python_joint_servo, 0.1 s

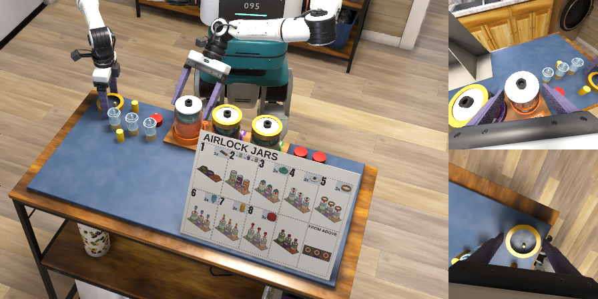R joints 120 104 -123 124 -97 91 -65, 291 -450 33, 0 1 -100, -100 5 0, 105. L joints 106 -6 -102 110 55 -73 98, 407 -173 132, 60 -34 -72, -49 -87 0, 103. Torso joints 378. Base. Camera 1689 -67 1318, -69 0 -73, -4 100 4
right.servo_j([2.100, 1.818, -2.138, 2.166, -1.696, 1.591, -1.143])
right.gripper.move(0.105)
left.servo_j([1.851, -0.109, -1.773, 1.918, 0.964, -1.268, 1.704])
left.gripper.move(0.103)
torso.move(0.378)
base.move(0.000, 0.000, 0.000)

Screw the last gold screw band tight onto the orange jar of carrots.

right.servo_j([2.094, 1.817, -2.145, 2.164, -1.702, 1.580, -1.143])
right.gripper.move(0.076)
left.servo_j([1.786, -0.137, -1.877, 1.953, 0.776, -1.279, 1.833])
